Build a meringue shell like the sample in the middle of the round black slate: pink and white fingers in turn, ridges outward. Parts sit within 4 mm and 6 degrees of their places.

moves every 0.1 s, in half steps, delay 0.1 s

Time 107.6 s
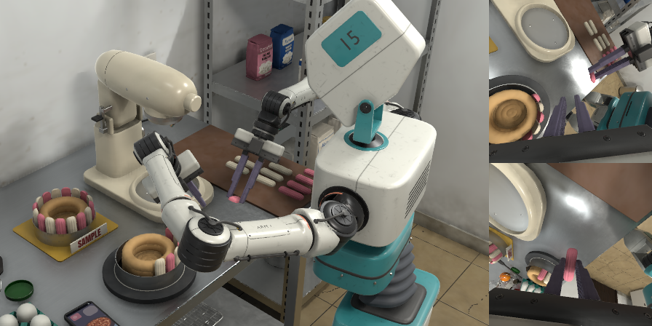C532 R498775636461577450588517456024e569735729 L481762614537582545572445543020e488714516

R452478449462534492500 L520488537497458462500
R460472456472524495500 L515490526497472473500
R470470465484514498500 L508494514499486487500
R477470473491506499500
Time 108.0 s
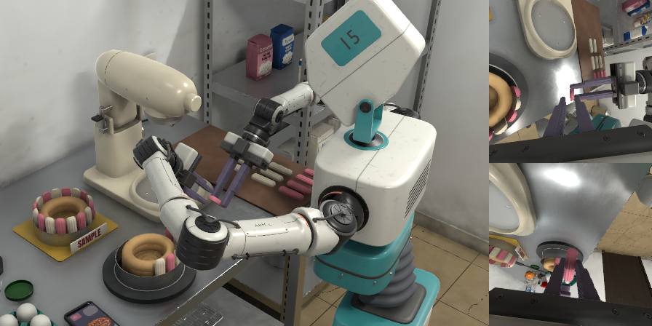C532 R490770627454568443579502438024e565738726 L484760620542575552547433558020e487714517

R482474479
R487478484 L500502500500500500500
hold
R499496498 L500500500
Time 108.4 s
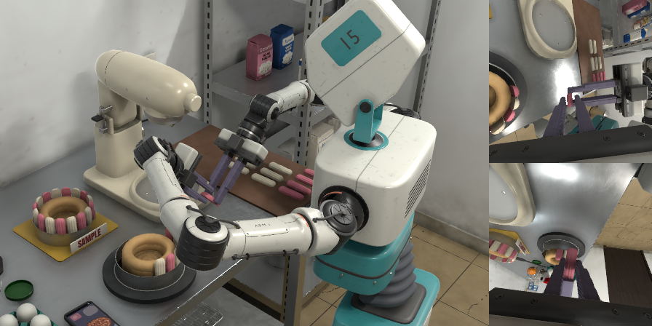C532 R487765623453567442578500437024e559736723 L485760620542574552546433558020e487714517

hold
hold
L500500500500500500492
hold
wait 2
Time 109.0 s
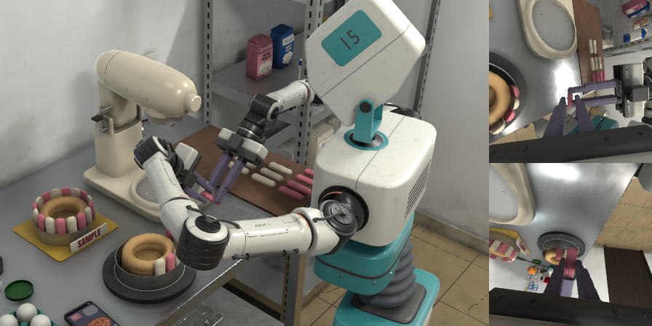C532 R487765623453567442578500437024e559736723 L485760620542574552546433558018e487714517

hold
hold
hold
hold
R500500500500500500508
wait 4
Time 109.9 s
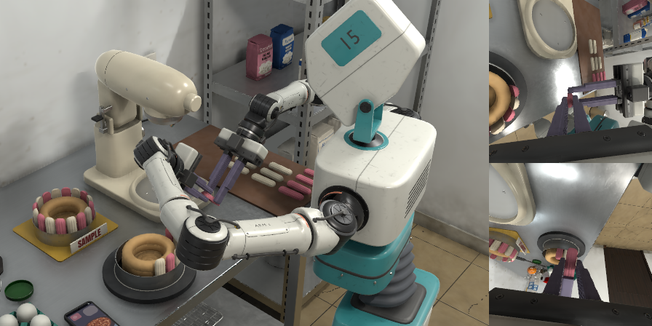C532 R487765623453567442578500437032e559736723 L485760620542574552547433558012e487714517

hold
R506490508
R520474526503498501500
R535476551512490503500 L495500493503508507500
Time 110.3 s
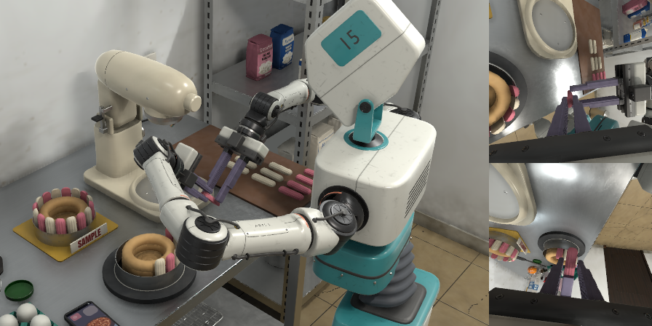C532 R488762625453567442578501438032e562734725 L484760620542574552546433558012e487714517

R546494576527478506500 L488500481505522522500
R548510593536468508500 L478502468508538534500
R551520600543462508500 L469502459509552542500
R551526600544458505500 L467502453507560547500e504494498
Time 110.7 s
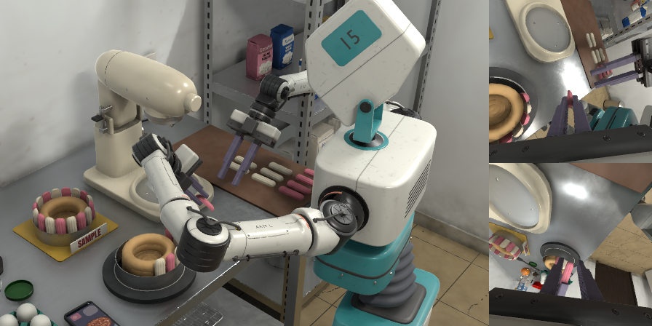C532 R499763645460578451589519458032e574731732 L480760614537581546574445538012e488715516

R551526600541456504500 L466500451507564547500e506490498
R550526603541454504500 L466500451505566543500
R550526603540452502500 L464500452503566542500
R550526603539450499500e546490515 L464502452501568539500
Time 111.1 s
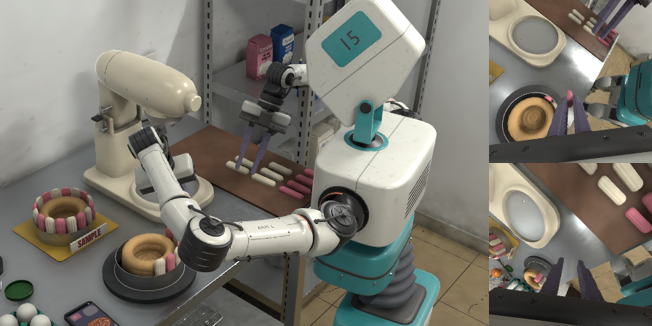C532 R510769667471589465595530498032e585731736 L472760603527590534596475491012e489714515

R553524604537450495500 L466502451498570536500
R553524604534450494500 L466502451497570534500
R553524604534448492500 L464500452496572532500
R551524604533448490500 L464500450493574529500
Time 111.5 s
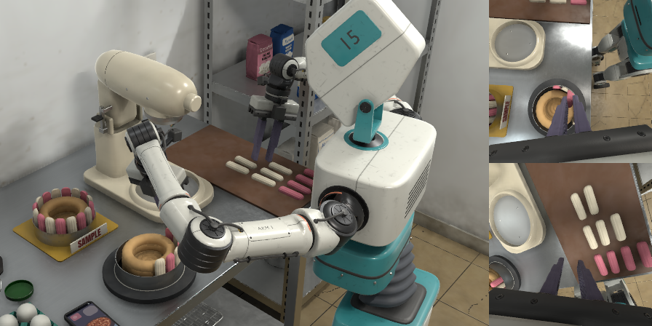C532 R521773686483596479590524536032e592730738 L465760593518596522585496448012e489714515

R551522604530448489500 L466498451490574528500e503492501
R549532594525450487500 L466498451489574524500e506492498
R542548582522458486500 L466498451487574521500
R528558560517470488500 L469498459487566516500
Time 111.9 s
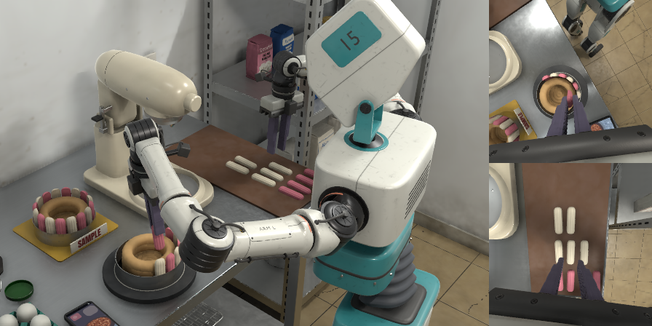C532 R531780708496600495570507571032e600731740 L457760582507599508543505410012e489713515

R513558531508484494500e514510503 L476500469488550514500
R507542510 L485500480492532508500
R503518501 L494500492
L499500498498502501500
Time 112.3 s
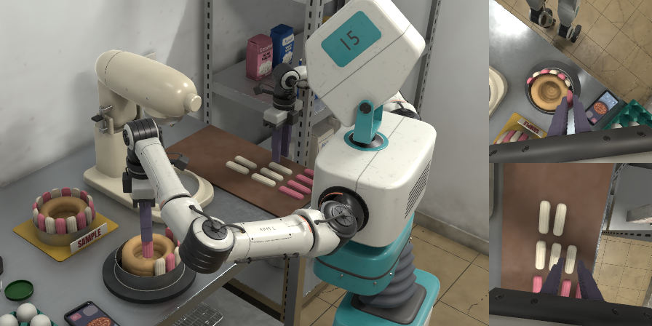C532 R535790714500600500562500578032e604734740 L453760576500600500511500401012e489713514

hold
hold
R501508502 L500516500
R501518502 L500536500
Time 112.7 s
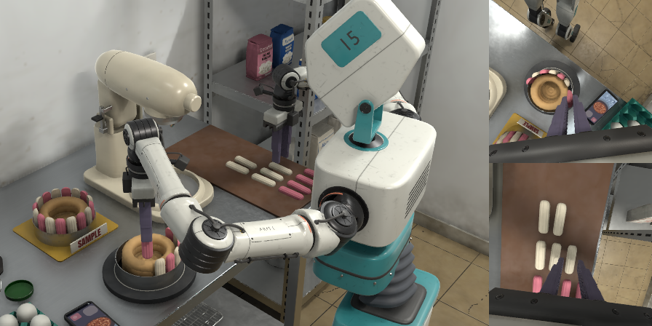C532 R535791714500600500563500578032e604734740 L453761576500600500511500401012e489714514

R500522500 L500548500
R500520500 L500552500
R500518500 L500552500
R500516500 L501550502
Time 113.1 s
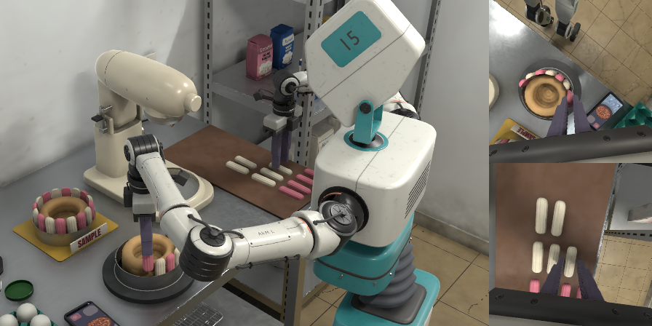C532 R535795714500600500563500578032e605736740 L453772576500600500511500401012e489718512

R500516500 L501546502
R500514500 L500540500
R500512500 L501528502e504500494
R500508500 L501516502e503498497
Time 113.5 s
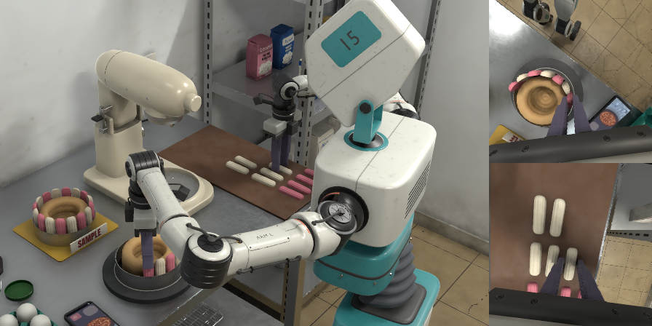C532 R535798714500600500563500578032e605736740 L453781577500600500511500401012e489721512

R500504500 L500506500
hold
L500500500
hold
R500500500500500500492 L500500500500500500508
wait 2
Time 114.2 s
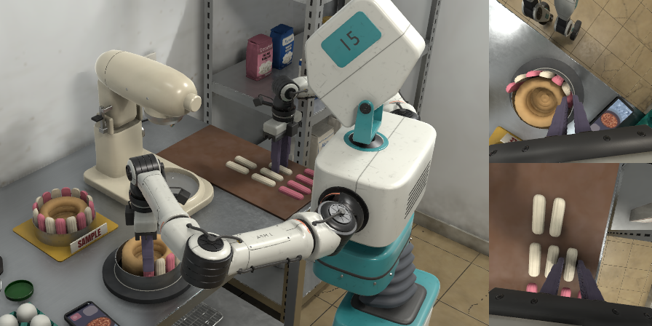C532 R535799714500600500563500578032e605737740 L453782577500600500511500401012e490720512

hold
hold
hold
R500496500 L500496500
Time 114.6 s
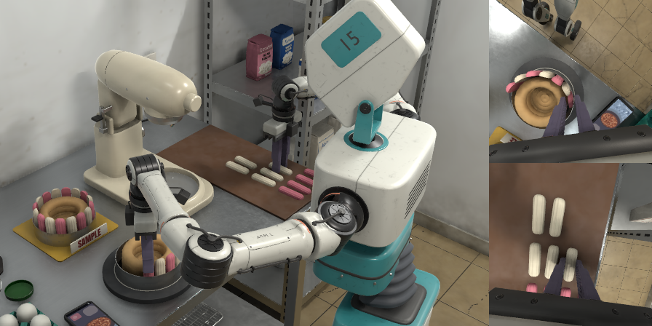C532 R535799714500600500563500578024e605737740 L453782577500600500511500401020e490720512

R500476500 L500474500
R498452496498502501500 L503450503502496499500
R490436481495510504500 L514444518507474495500
R478434459492520506500 L523452534511448489500
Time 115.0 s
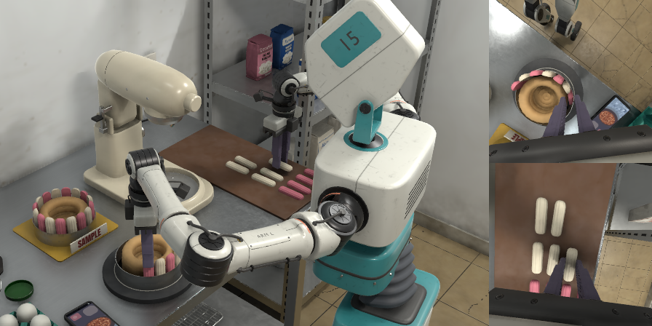C532 R534794714500600500563501578024e605735740 L453776577500600500512500401020e490719512

R468452435484534509500 L529468542513434484500
R458474418479544511500e472492497 L533484547513430479500e500488504
R455486409476548510500e468496496 L536490548511428476500e498494505
R453488405473548509500e467502494 L533490547509428475500e496500506
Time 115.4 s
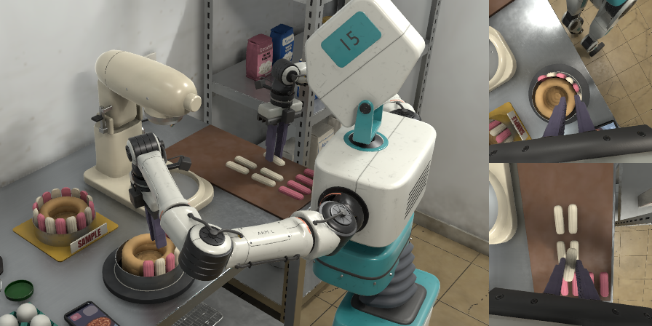C532 R528783700491599490579513559024e599733740 L460769586509599511556504417020e489716513

R453490405470548506500e467506494 L533490547507428471500e499498503
R451490406468548507500 L534488549506430469500
R451488406467548505500 L533488547504432468500
R453488405467546503500 L535490546500432465500
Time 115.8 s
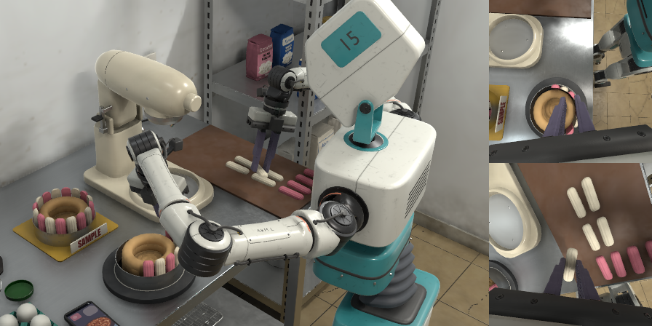C532 R516780677478594473595527517024e589734738 L468766598521594526593489464020e488716515

R453488405465544500500 L535488546499432461500
R452488407462544499500 L533486547498434460500
R452488407462544499500 L533488547497436458500e501494502
R452488407462542497500e461514484 L533488547495438457500
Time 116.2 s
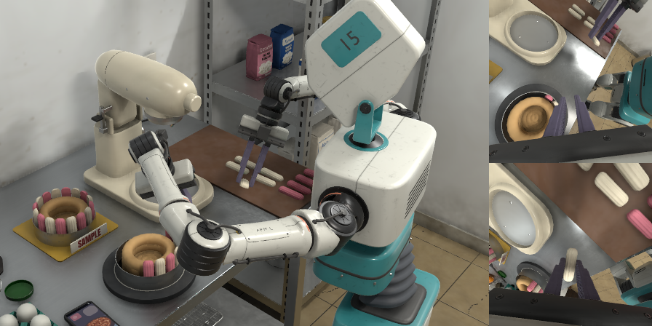C532 R506778658468586460595526482024e581737735 L475763607531588537593464508020e488716516

R454488407458540494500 L532486545492440456500
R453484409460538493500 L531486543492444456500
R455480419465530493500 L526490535492456462500
R459476430472522495500 L517492525495468472500
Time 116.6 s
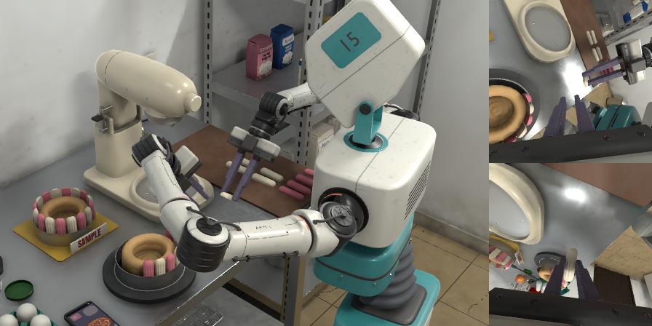C532 R495774635457573446583509446024e568741728 L483760618540577549559437551020e488715517

R467472449481514497500 L508496514498484486500
R475468463491508499500
R480468474 L500500500500500500500
R484474483
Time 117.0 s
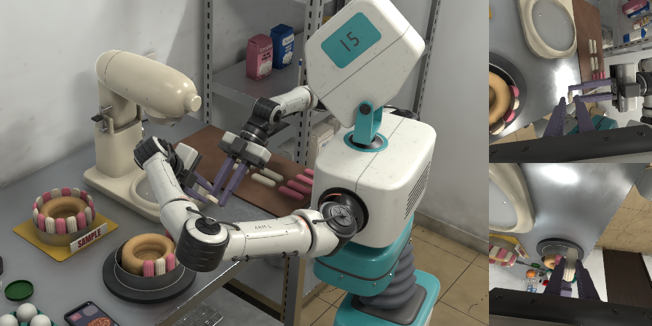C532 R489769625454567442578500438024e562741724 L485760620542574552547433558020e487715517

R492486491
hold
hold
hold
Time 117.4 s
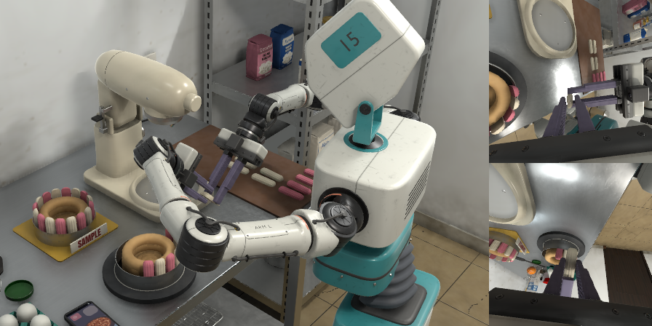C532 R487765623453567442578500437024e559739722 L485760620542574552547433558020e487715517

L500500500500500500491
hold
hold
hold
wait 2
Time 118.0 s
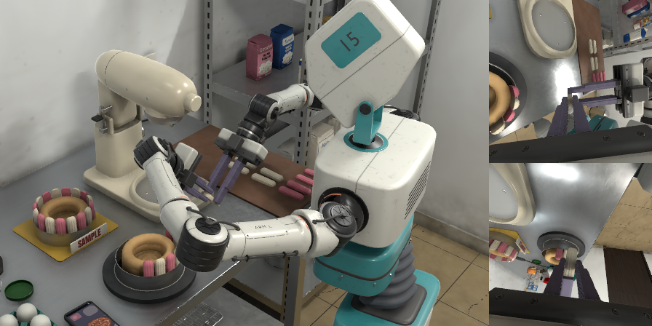C532 R487765623453567442578500437024e559739722 L485760620542574552547433558012e487715517

hold
hold
R500500500500500500508
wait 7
R507490510
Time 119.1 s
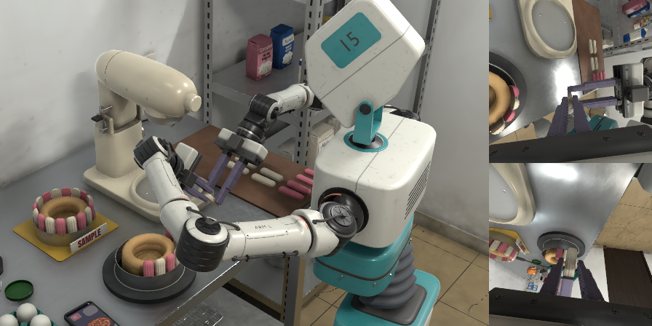C532 R487765623453567442578500437032e559739722 L485760620542574552547433558012e487715517

R520474526
R539474544510492502500 L495500493503508507500
R555490563523480508500 L486500482507524521500
R565506577532472508500 L475502472510540533500
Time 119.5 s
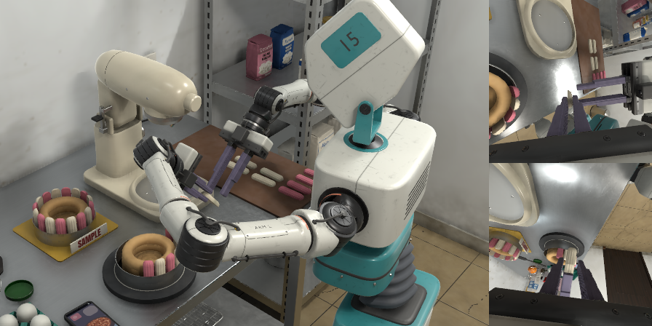C532 R493761630455569444581505441032e567736728 L484760619541575551553434554012e488715517

R571518581538466508500e561478535 L467502464512552543500e500494500
R572522582540462507500 L463502459511560547500e502492499
R574524582539460505500 L462500457511564547500e499498503
R575524583536458504500 L462502457508568544500e499498503
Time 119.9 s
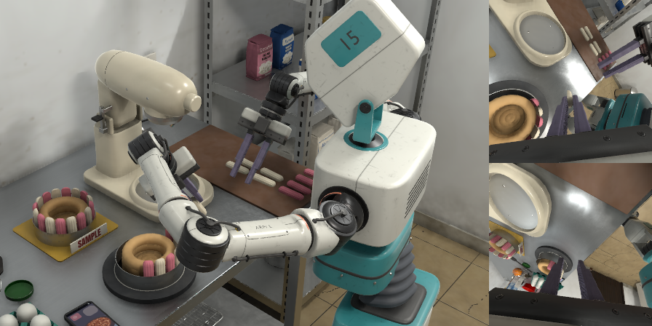C532 R506764646461579453590522463032e577733734 L477760612535583544583451525012e488715516

R573522584536458502500 L462502457507568543500
R575522583535456500500 L463500459505570542500
R575522583534456499500 L462500457504572540500
R573522584533454497500 L463502459502572536500
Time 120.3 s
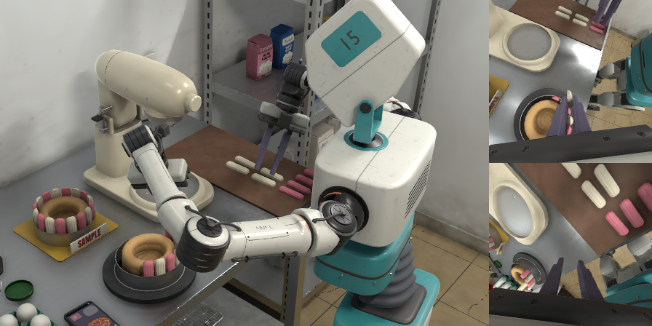C532 R523769664472589465595530501032e592732738 L469760603526591533595482475012e487715517

R573522584533454495500 L462502457499572533500
R575522583530454494500 L462500457498574531500e500492504
R575522583529452492500 L462500457495576530500
R575520583528452490500 L462498457494578527500
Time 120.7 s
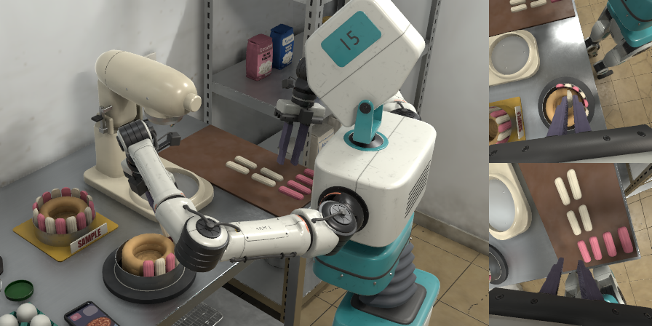C532 R541774685485597482587522544032e610733740 L459760592516597520563506422012e487714517

R573520584526452489500 L462498457492578523500
R569530579522454486500 L462500457490576522500
R559548568519462488500 L462500457489576520500
R540556548513472490500 L466500462489568515500e502496499
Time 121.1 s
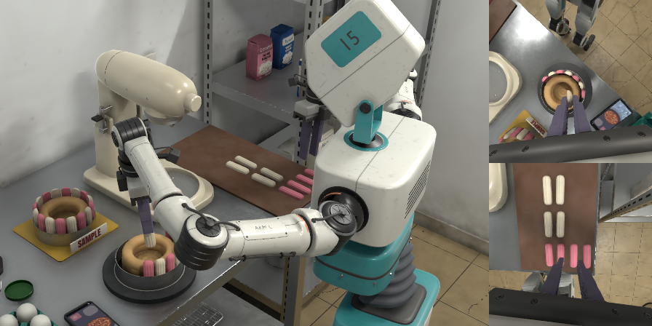C532 R555779700495600494570508571032e621733739 L452760584508599509514508401012e487715518

R519554524507486495500 L475498472489554511500e503490501
R505540507504496498500 L484498483492534508500
R503518501 L492500492
hold
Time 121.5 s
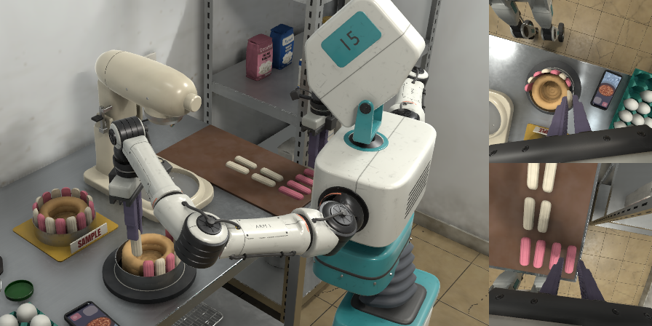C532 R561790707500600500560500580032e628735738 L446760577500600500472500404012e487714518

R500500500
hold
R500504500 L501510502
R500512500 L501526502500502500500
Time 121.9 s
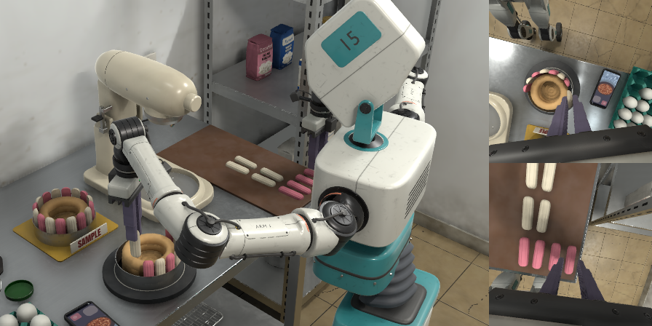C532 R561790707500600500560500580032e628735737 L446760577500600500472500404012e487714518

R500518500500498500500 L500540500
R502520499 L500548500
R502520499 L501552502
R500518500 L502552499
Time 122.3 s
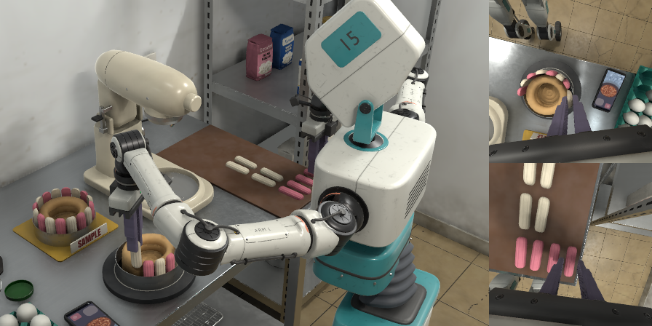C532 R561795707500600500559500580032e629736737 L446771577500600500472500404012e487718516

R499516498 L502548499
R500514500 L501544502
R500512500 L501536502
R500510500 L500522500
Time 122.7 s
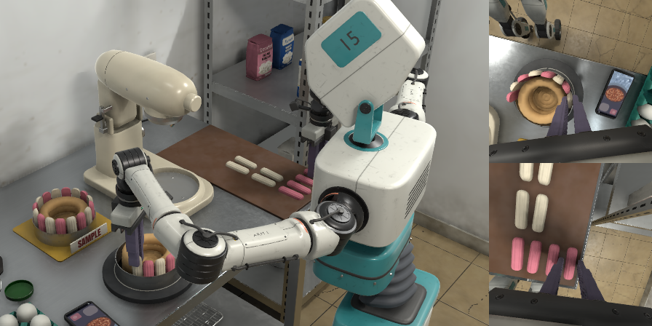C532 R561798707500600500559500580032e629736737 L446780577500600500472500404012e487721515

R500506500 L500512500
hold
hold
R500500500500500500491 L500502500500500500508
hold
